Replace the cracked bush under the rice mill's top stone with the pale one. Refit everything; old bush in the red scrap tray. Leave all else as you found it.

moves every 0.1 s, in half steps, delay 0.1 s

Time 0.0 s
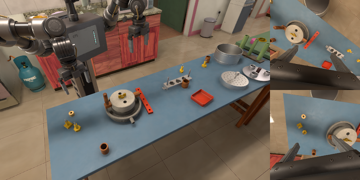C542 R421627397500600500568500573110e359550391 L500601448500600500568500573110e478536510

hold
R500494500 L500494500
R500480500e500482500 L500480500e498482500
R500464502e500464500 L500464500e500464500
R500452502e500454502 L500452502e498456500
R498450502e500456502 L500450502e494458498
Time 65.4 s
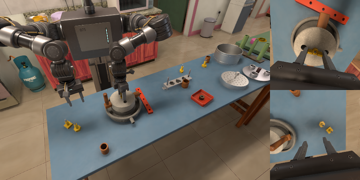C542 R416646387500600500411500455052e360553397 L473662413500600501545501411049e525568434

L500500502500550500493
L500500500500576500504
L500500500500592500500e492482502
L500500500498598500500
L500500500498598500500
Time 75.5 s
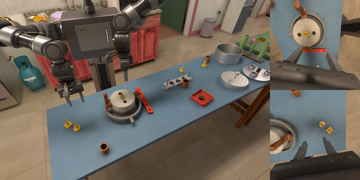C542 R416646387500600500411500455052e360553397 L480634428500600500486500599079e527533455

done
